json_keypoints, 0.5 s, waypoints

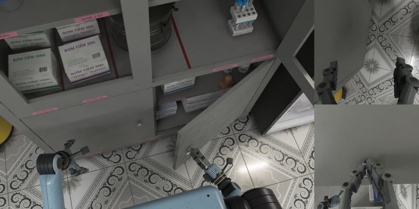R 426 -228 362, 90 43 0, 0 -1 -100, 2. L 491 250 516, 29 -26 -92, -96 -11 -27, 104. Camera 82 20 1787, 39 -9 -91, -26 -97 -1
{"right": {"points": [317.5, -279.3, 362.0, 426.0, -228.0, 373.1, 426.1, -228.2, 350.8]}, "left": {"points": [455.5, 280.9, 626.0, 431.5, 242.7, 498.7, 550.0, 256.5, 532.6]}}

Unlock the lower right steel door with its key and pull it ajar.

{"right": {"points": [299.6, -294.5, 360.8, 405.5, -238.0, 370.7, 405.6, -238.3, 350.4]}, "left": {"points": [455.3, 281.0, 626.0, 431.6, 242.8, 498.6, 550.0, 256.6, 532.8]}}
